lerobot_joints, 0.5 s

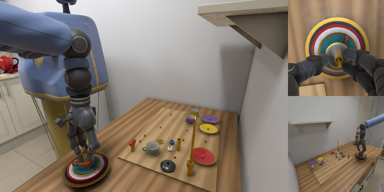R joints 118 57 -127 134 -75 2 -12, 534 -352 105, -2 -6 -100, -99 11 2, 23, tips 0 -23 177, 15 22 178, -15 23 178. Torso joints 663. Base. Camera 954 -622 475, -50 79 -35, 85 53 -1
{"j1.pos": 118.4, "j2.pos": 57.4, "j3.pos": -127.0, "j4.pos": 133.9, "j5.pos": -74.7, "j6.pos": 2.2, "j7.pos": -12.0, "grip.pos": 15, "thumb_x.pos": 0.0, "thumb_y.pos": -23.2, "thumb_z.pos": 176.6, "index_x.pos": 15.2, "index_y.pos": 22.2, "index_z.pos": 177.9, "middle_x.pos": -15.2, "middle_y.pos": 22.5, "middle_z.pos": 178.3, "t1.pos": 663.0, "forward.pos": 0.0, "left.pos": 0.0, "turn_left.pos": 0.0}

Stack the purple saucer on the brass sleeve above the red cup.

{"j1.pos": 121.2, "j2.pos": 49.5, "j3.pos": -122.6, "j4.pos": 132.4, "j5.pos": -74.7, "j6.pos": 9.8, "j7.pos": -1.9, "grip.pos": 38, "thumb_x.pos": 0.0, "thumb_y.pos": -44.0, "thumb_z.pos": 176.6, "index_x.pos": 15.2, "index_y.pos": 42.8, "index_z.pos": 177.9, "middle_x.pos": -15.2, "middle_y.pos": 43.1, "middle_z.pos": 178.4, "t1.pos": 662.6, "forward.pos": 0.1, "left.pos": 0.0, "turn_left.pos": 0.0}
